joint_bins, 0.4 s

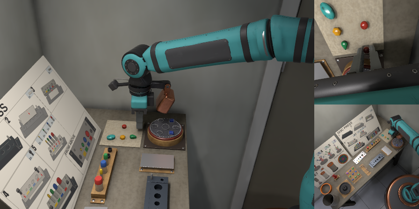R joints 8 0 111 0 68 152, 633 -79 29, 0 0 -100, 35 -94 0, 14. Camera 331 665 619, 26 -80 -54, -94 -33 3

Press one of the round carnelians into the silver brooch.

138 111 133 128 140 118 1
